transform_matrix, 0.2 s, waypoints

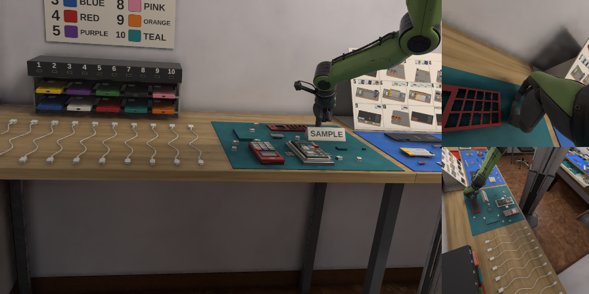R 300 -578 0, -4 -3 -100, 11 -99 2, 4, tips 18 32 107, 19 59 108, 7 43 67, -10 42 59. Base. Camera 32 787 355, 39 -86 -31, -90 -43 7
matrix: 0.993 0.114 -0.040 0.300 0.113 -0.993 -0.029 -0.578 -0.043 0.024 -0.999 0.000; gripper: 0.004; thumb: 0.018 0.032 0.107; index: 0.019 0.059 0.108; middle: 0.007 0.043 0.067; ring: -0.010 0.042 0.059
base: 0.000 0.000 0.000

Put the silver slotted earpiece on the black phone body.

matrix: 0.992 0.115 -0.057 0.303 0.111 -0.992 -0.058 -0.574 -0.063 0.051 -0.997 0.027; gripper: 0.000; thumb: 0.018 0.035 0.105; index: 0.019 0.055 0.106; middle: 0.007 0.043 0.065; ring: -0.010 0.042 0.058
